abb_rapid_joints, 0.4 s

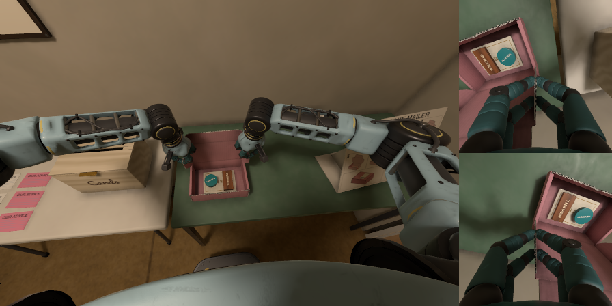R joints 69 41 -83 106 63 -82 -40, 481 -126 184, 19 2 -98, -26 96 -3, 0, tips 19 -6 130, 19 6 130, -19 6 130, -19 -6 131. L joints 89 35 -107 103 75 -67 -38, 490 105 184, 19 -4 -98, 33 94 3, 0, tips 19 6 130, 19 -6 130, -19 -6 130, -19 6 130. Torso joints 794. Base. Head -8 55. Camera 126 -10 703, 57 -8 -82, -14 -99 0
T_ROB_R: MoveAbsJ [68.8,40.8,-83.3,106.2,62.9,-81.6,-39.5], vmax, fine, tool0;
T_ROB_R: g_MoveTo 0.0;
T_ROB_R: Set_thumb [18.6,-6.2,129.7];
T_ROB_R: Set_index [18.6,6.1,130.4];
T_ROB_R: Set_middle [-18.6,6.4,130.3];
T_ROB_R: Set_ring [-18.6,-6.0,130.6];
T_ROB_L: MoveAbsJ [89.1,35.4,-106.6,102.6,75.2,-67.5,-38.2], vmax, fine, tool0;
T_ROB_L: g_MoveTo 0.0;
T_ROB_L: Set_thumb [18.5,6.1,129.9];
T_ROB_L: Set_index [18.6,-6.2,130.4];
T_ROB_L: Set_middle [-18.6,-6.4,130.5];
T_ROB_L: Set_ring [-18.6,5.9,130.5];
Set_torso [793.7];
Set_base [0.0,0.0,0.0];
Set_head [-7.9,55.0];

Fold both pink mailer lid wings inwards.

T_ROB_R: MoveAbsJ [67.4,39.1,-82.7,107.0,59.7,-83.5,-25.3], vmax, fine, tool0;
T_ROB_R: Set_thumb [18.6,15.8,115.7];
T_ROB_R: Set_index [17.6,-27.9,103.4];
T_ROB_R: Set_middle [-19.6,-28.5,103.3];
T_ROB_R: Set_ring [-18.6,29.0,103.3];
T_ROB_L: MoveAbsJ [88.6,34.0,-106.5,103.5,72.6,-68.7,-23.4], vmax, fine, tool0;
T_ROB_L: Set_thumb [18.6,-17.0,115.3];
T_ROB_L: Set_index [18.6,28.2,103.8];
T_ROB_L: Set_middle [-18.6,28.8,103.1];
T_ROB_L: Set_ring [-18.6,-28.2,103.3];
Set_torso [795.2];
Set_base [0.0,0.1,0.0];
Set_head [-7.8,55.0];
